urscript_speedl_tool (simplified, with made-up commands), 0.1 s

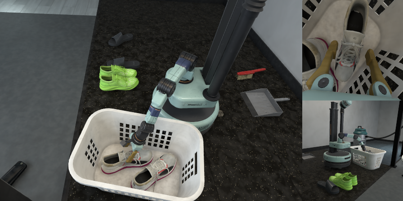R -42 955 463, -40 91 -14, -27 3 96, 77. Camera 1078, 6 75 66, 100 -9 0

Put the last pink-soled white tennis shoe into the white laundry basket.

speedl(in_tool([0.082, 0.004, -0.211, -0.09, -0.06, -0.01]), a=5)
rq_move(20)
